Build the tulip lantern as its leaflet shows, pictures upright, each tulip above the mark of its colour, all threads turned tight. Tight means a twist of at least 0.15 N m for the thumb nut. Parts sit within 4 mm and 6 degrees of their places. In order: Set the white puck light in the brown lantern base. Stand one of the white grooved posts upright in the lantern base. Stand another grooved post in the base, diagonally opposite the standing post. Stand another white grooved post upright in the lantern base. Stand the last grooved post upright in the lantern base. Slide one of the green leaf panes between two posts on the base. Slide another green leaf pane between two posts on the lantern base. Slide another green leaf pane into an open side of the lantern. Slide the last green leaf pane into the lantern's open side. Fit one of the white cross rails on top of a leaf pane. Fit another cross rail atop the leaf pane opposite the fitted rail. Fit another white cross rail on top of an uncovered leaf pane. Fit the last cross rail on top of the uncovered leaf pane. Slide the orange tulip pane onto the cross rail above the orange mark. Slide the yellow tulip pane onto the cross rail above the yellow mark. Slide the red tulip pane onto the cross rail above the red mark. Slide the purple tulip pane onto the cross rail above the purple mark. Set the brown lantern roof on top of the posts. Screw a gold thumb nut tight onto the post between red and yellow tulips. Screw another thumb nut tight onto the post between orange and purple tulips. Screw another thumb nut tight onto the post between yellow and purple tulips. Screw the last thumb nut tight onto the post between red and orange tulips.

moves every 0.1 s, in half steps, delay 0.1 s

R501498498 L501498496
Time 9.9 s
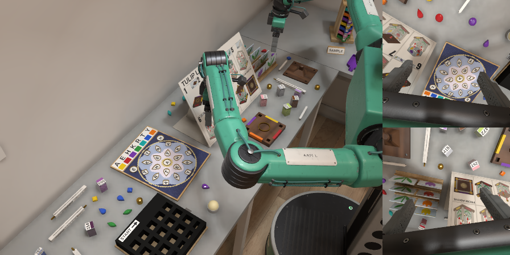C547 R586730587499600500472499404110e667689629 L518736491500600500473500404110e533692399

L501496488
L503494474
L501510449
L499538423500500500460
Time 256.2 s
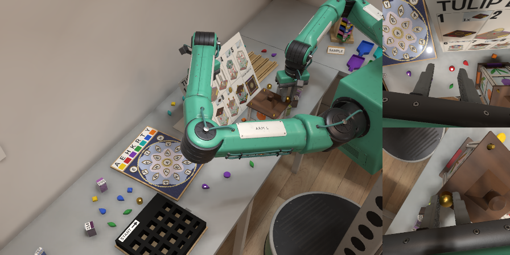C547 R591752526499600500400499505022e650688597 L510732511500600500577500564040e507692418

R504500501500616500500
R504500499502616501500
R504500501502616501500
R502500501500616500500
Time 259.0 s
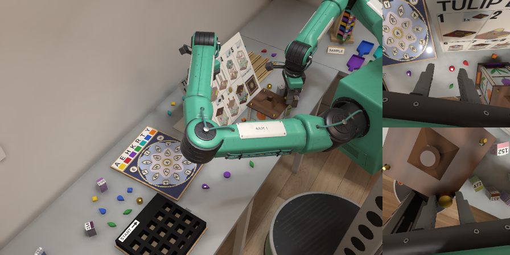C547 R591752526499600501484499599031e650680595 L510732511500600500577500564040e507692418

R502500499498384499500e498528508
R502498499500384500500
R502498499500384500500
R502500499498386499500
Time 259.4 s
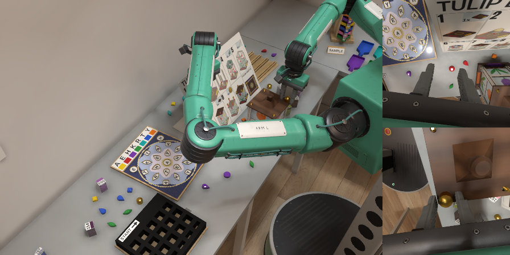C547 R591752526499600500409499542031e649687596 L510732511500600500577500564040e507691418

R504498501498384501500e501520504
R504498499499384502500
R502498499500386500500
R502498499500384500500
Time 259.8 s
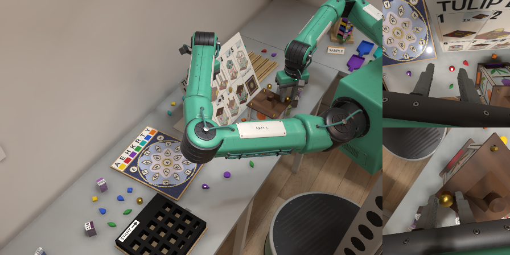C547 R591752526499600499410499457031e649692597 L510732511500600500577500564040e507691418

R502498499500384500500
R504500499500384500500
R502498499500384500500e498514501
R502498501500384500500
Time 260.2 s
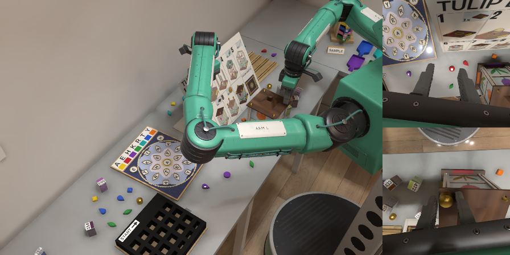C547 R591752526500600500475500403031e649696598 L510732511500600500577500564040e507692418

R502498501500386500500
R504500499500400500500
R504500499500420500500
R502498499500452500500
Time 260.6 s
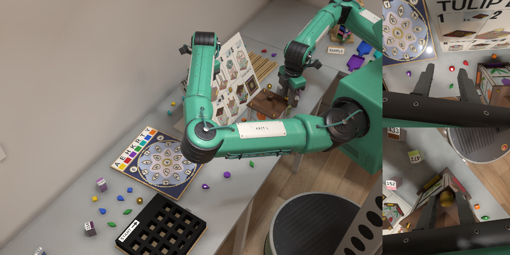C547 R591752526501600500551500414031e648699598 L510732511500600500577500564040e507692418

hold
hold
hold
hold
hold
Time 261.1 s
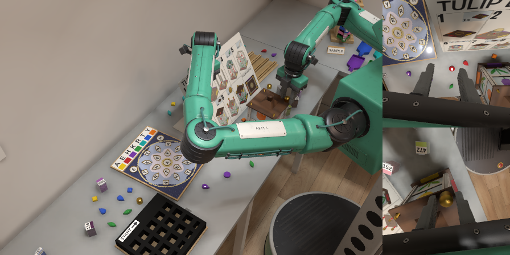C547 R591752526501600501563500422031e648699598 L510732511500600500577500564040e507692418

R504498501
hold
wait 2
R504500499500534500469
R504500499500570500500e505488503
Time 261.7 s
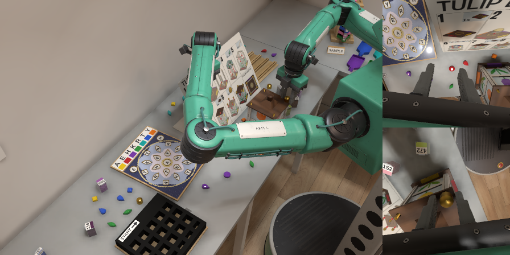C547 R591752526501600500560500420031e648699598 L510732511500600500577500564040e507692418

R502498499499592502500
R502498499500608500500
R502498501500614500500
R502498501502616501500
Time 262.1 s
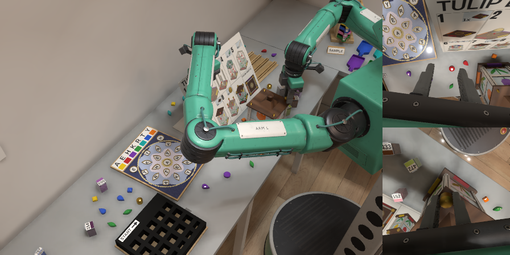C547 R591752526501600499491499400022e649696598 L510732511500600500577500564040e507691418

R504498501502616501500
R504498501502616501500e502482499
R504498501502616501500
R502498501502616501500
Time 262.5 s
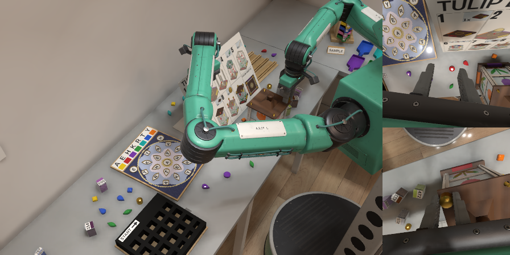C547 R591752526499600499418499443022e650692598 L510732511500600500577500564040e507691418

R502498501501616498500e501476496
R504498501501614498500
R504500501502616501500
R504500501502616501500
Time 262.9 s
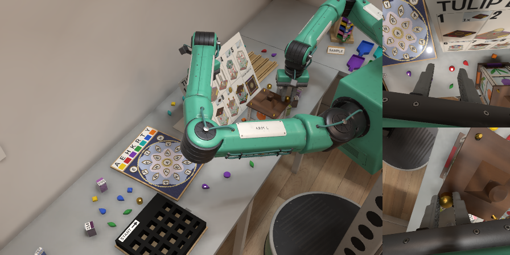C547 R591752526499600499404499526022e650687597 L510732511500600500577500564040e507691418

R504500501500616500500
R502500501500616500500e500474492
R502500501502616499500
R502500501502614499500
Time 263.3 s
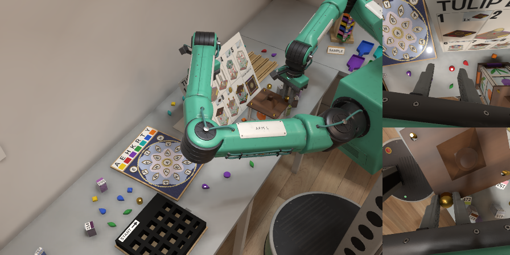C547 R591752526499600499459500591022e650681595 L510732511500600500577500564040e507691418

R504500501502616501500
R504500501502616501500
R503500503504616501500
R504500501504616499500e496464482
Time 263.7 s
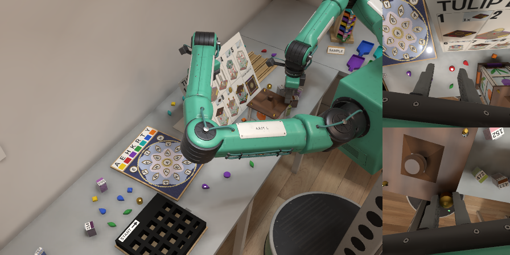C547 R591752526499600500543501590022e651676593 L510732511500600500577500564040e507691419

R504500501502616499500
R504500501502616499500
R504500501502616499500
R504500501502612499500
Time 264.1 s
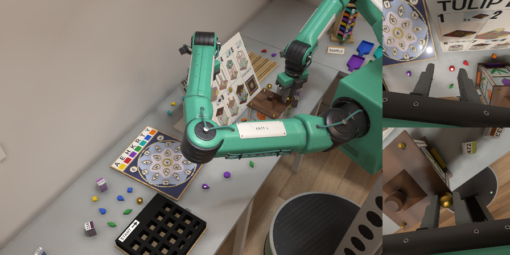C547 R591752526500600500597500524022e651668590 L510732511500600500577500564040e507691419

R504500501502600499500
R504500501502576499510
R504500501500514500509
R502500501500450500500
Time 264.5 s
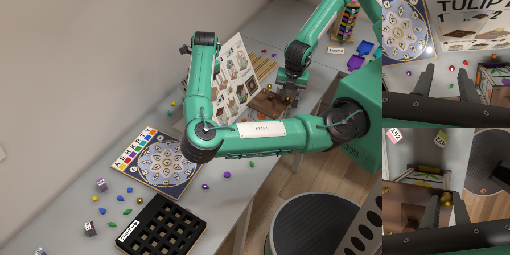C547 R591752526500600501593500463032e651664587 L510732511500600500577500564040e507691419

R502498499500410500500e496526514
R502498499500392500500
R502498499500386500500
R502498499500384500500
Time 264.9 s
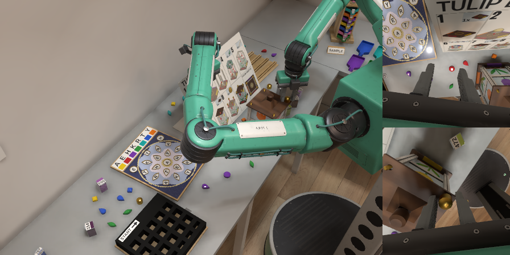C547 R591753526500600501595500530031e650670591 L510732511500600500577500564040e507691418

R502498499498384499500
R502498499498384499500
R502498499499386502500e499528510
R502498499499384502500
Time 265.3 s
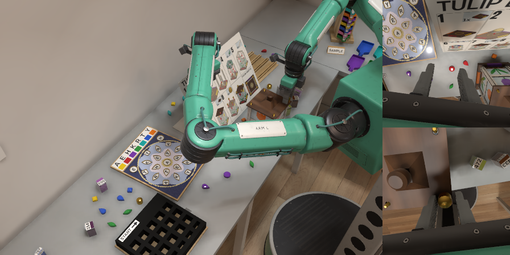C547 R591752526500600501538499593031e650677594 L510732511500600500577500564040e507692418

R502498499500384500500
R502500499500386500500
R502500499498386499500
R502498501498384499500e500524508
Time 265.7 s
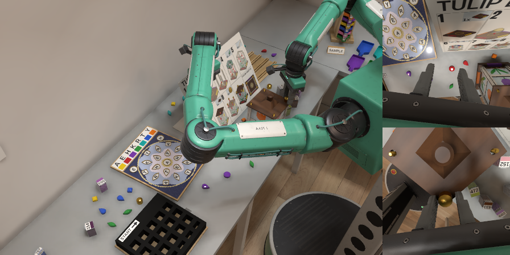C547 R591753526499600500454499589031e650684596 L510732511500600500577500564040e507692418

R502498499500384500500
R502498499499384502500
R504500499500384500500
R504498501500384500500
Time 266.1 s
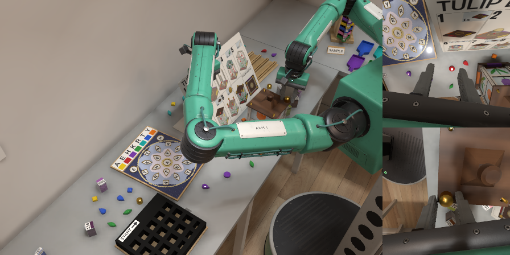C547 R591753526499600500402499521031e650689597 L510732511500600500577500564040e507691418

R502498499498384499500
R502498499500386500500e498516501
R502498499500384500500
R502498499500384500500
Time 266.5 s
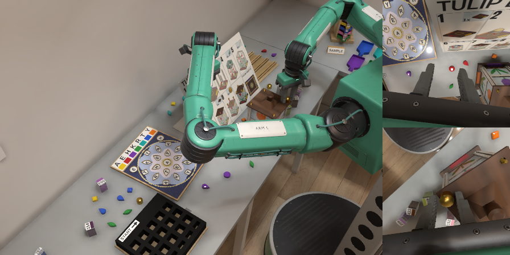C547 R591752526500600500421499438031e649693598 L510732511500600500577500564040e507692418

R502498499500386500500
R502498501500384500500
R504500501500384500500e499512502
R504500499498388499500
